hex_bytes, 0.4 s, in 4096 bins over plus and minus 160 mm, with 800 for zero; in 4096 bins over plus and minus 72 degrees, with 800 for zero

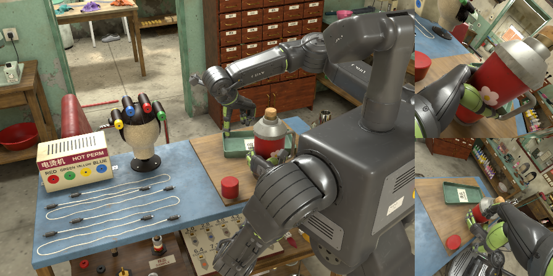R 62 596 1018, 0 100 0, 65 0 76, 75, tips 15 2 124, 24 92 126, 6 92 126, -10 41 66, -22 39 60. L 179 761 1102, 43 21 88, 90 2 -44, 96, tips 19 12 123, 23 -110 122, 5 -103 125, -12 -103 122, -28 -105 102. Base. Camera 859, -3 53 85, 100 5 0

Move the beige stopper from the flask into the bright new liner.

6DACAB5C78077FA8AD38F80080080080080080080080080080080080080080080080280780780080080014C8008008008008008008008008007F87F37F67FE80D804800800800
